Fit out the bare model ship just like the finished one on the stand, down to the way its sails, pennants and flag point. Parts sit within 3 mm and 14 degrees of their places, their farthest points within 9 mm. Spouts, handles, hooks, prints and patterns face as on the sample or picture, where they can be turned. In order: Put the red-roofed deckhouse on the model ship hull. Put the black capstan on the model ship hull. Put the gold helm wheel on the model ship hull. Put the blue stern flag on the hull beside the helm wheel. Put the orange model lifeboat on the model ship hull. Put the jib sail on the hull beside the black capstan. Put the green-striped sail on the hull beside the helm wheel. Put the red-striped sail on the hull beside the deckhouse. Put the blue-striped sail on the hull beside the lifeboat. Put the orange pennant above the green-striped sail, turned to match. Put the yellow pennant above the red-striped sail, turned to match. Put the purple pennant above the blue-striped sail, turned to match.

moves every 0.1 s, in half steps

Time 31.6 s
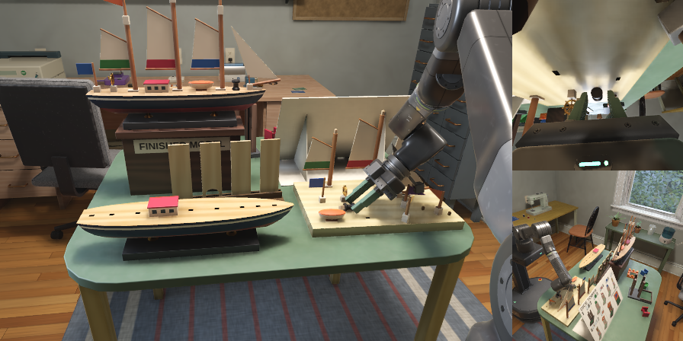C526 R564621445430571494509500400036e583508398

R499514504
R499508504
hold
R499506504500500500464
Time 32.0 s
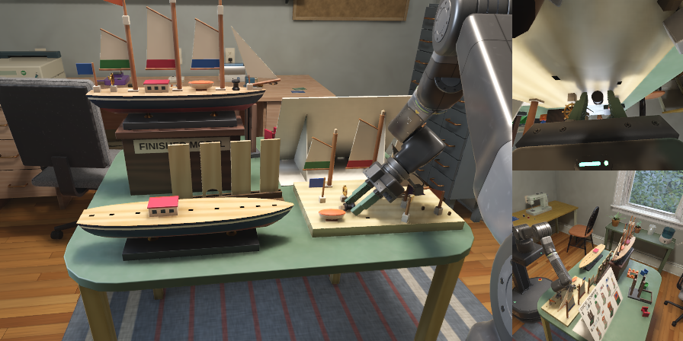C526 R564622445430571494509500400036e583509399

hold
hold
hold
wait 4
R497496503
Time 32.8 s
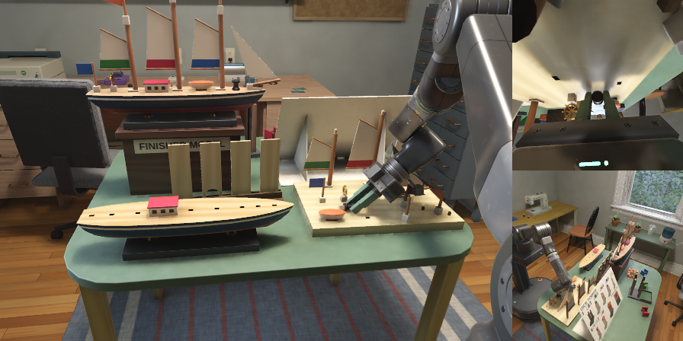C526 R564622445430571494509500400021e583509399

R497484503
R496470499500500494500
R495460494500496487500
R484450485503492478500
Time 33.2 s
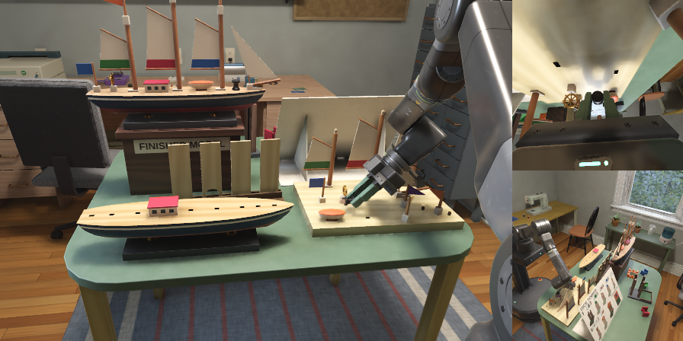C526 R564616444433574493510500400021e581502396

R472448475503492470500
R464452468502490465500
R461462469503490463500
R460470475505490464500
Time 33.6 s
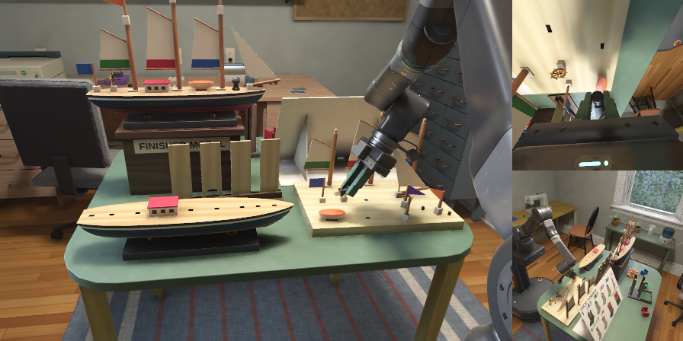C526 R557605437453588492516500401021e568486387

R457474476507490464500
R458478481507490464500
R457480485507490464500
R455484488507490464500
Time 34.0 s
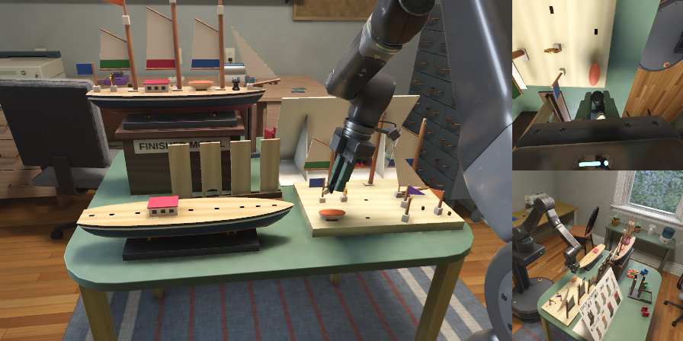C526 R548600432479598494524499403021e553477378

R452488492509490465500
R451490495509490465500
R453490498509490465500
R453492498511490466500
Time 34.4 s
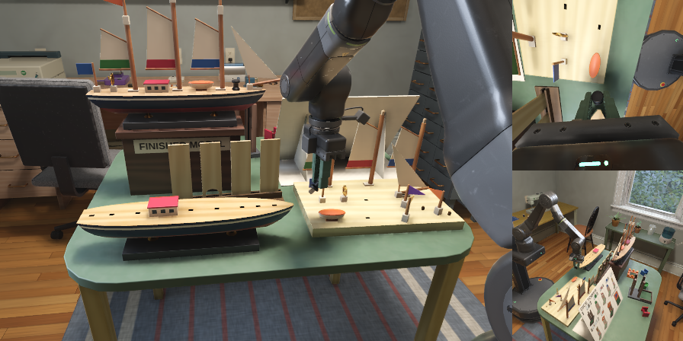C526 R538596430505600500531499405021e540474371

R450494499513490466500
R450496499513490466500
R448496501513490466500
R448496501513490466500
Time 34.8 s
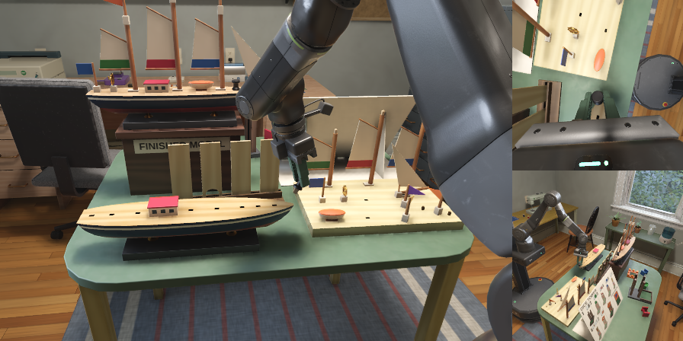C526 R527595429529595511537499407021e527475367

R444496499513490466500
R443498495514490467500
R440500492514490469500
R435504486514490469500
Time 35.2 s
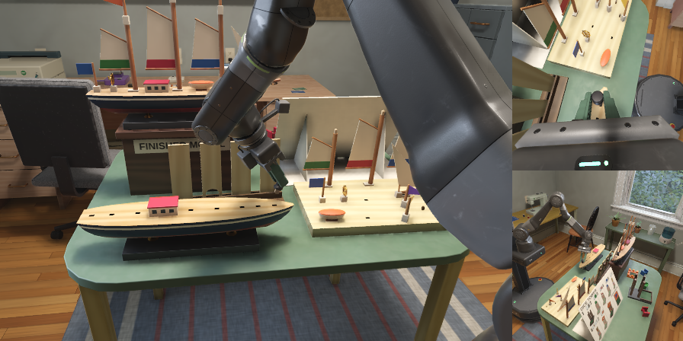C526 R515593427550583523544498410021e513480364

R436510484515492471500
R452518487513494477500
R471524493507496485500
R488518498502498492500
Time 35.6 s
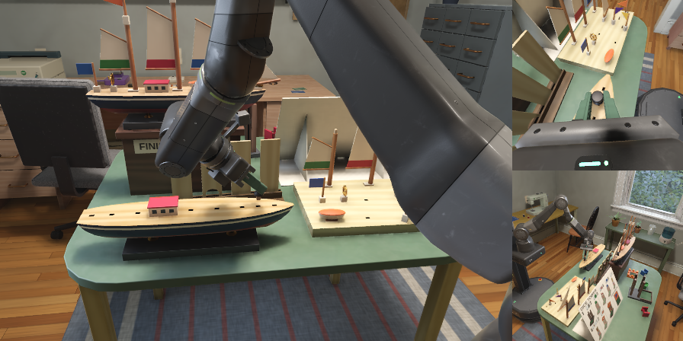C526 R504596424562571532548498412021e502488361

R497510501501498498500
R501504503
hold
hold
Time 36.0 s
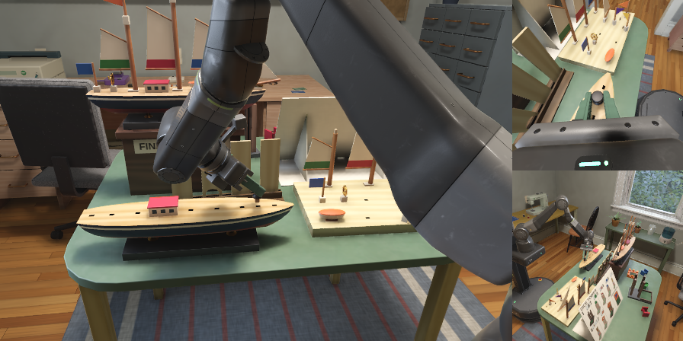C526 R504597424563570533548498413021e501489361

hold
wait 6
R503510503
R505516504
R505518504
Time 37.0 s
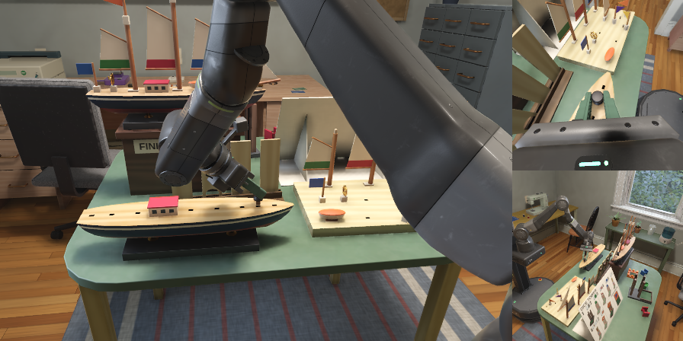C526 R505599424563570533548498413021e501490362

R501514504
R499512504
R499514502
R501518503
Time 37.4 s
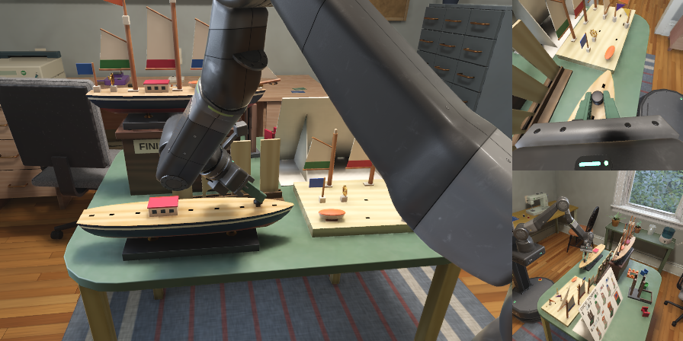C526 R505601424563570533548498413021e500491363

R501520503
R501522504
R501522504
R501516503
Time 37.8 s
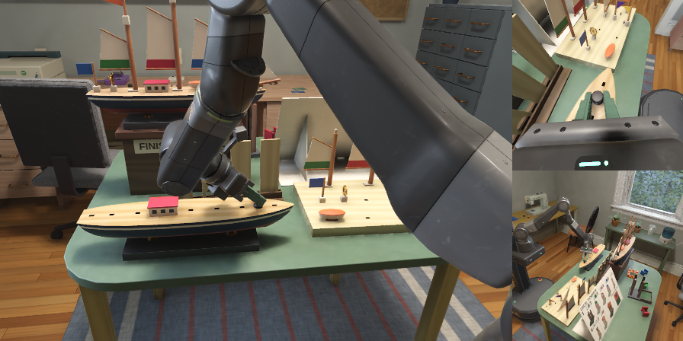C526 R505603424563570534548498412021e499493364

hold
hold
R501510503
R501504503499500502515
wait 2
